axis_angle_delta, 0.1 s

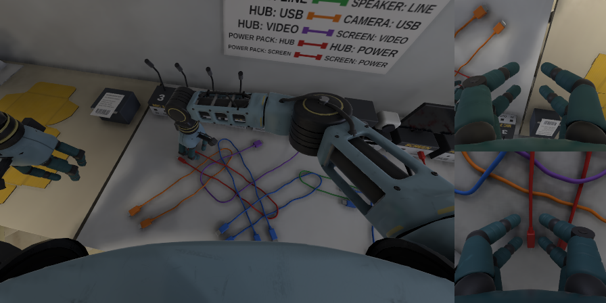R 440 112 19, 0 0 -100, -88 48 0, 23, tips 18 -20 131, 19 19 131, -19 19 131, -19 -19 131. L 290 369 189, 0 0 -100, 0 100 0, 27, tips 18 21 131, 19 -22 131, -19 -21 131, -19 21 131. Base. Head 0 60. Camera 119 3 570, 50 0 -87, 0 -100 0

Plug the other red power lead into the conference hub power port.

right position: 0.0 0.0 -0.4; rotation: 0.33 -0.94 0.04 0.2; gripper: 1.3; thumb: 0.0 0.4 0.0; index: 0.0 -0.5 0.0; middle: 0.0 -0.5 0.0; ring: 0.0 0.5 0.0
left position: 0.0 0.0 0.0; gripper: 2.7; thumb: 0.0 0.1 0.0; index: 0.0 0.0 0.0; middle: 0.0 0.0 0.0; ring: 0.0 0.1 0.0
base: 0.0 0.0 0.0
head: 0.0 -0.1
